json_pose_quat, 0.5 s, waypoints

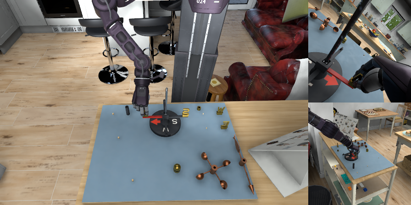R 497 -209 98, 7 1 -100, 99 9 7, 0, tips 13 33 104, 20 44 105, 5 46 105, -8 36 47, -18 35 43. Base. Camera 989 -81 721, -66 -12 -74, -16 99 -1
{"arm": {"position": [0.497, -0.209, 0.098], "rotation": [0.023, 0.675, 0.737, 0.026], "gripper": 0.000, "thumb": [0.013, 0.033, 0.104], "index": [0.020, 0.044, 0.105], "middle": [0.005, 0.046, 0.105], "ring": [-0.008, 0.036, 0.047], "little": [-0.018, 0.035, 0.043]}, "base": [0.000, 0.000, 0.000]}

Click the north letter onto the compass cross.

{"arm": {"position": [0.497, -0.211, 0.082], "rotation": [0.004, 0.672, 0.740, 0.040], "thumb": [0.017, 0.049, 0.097], "index": [0.018, 0.035, 0.102], "middle": [0.004, 0.037, 0.100]}}
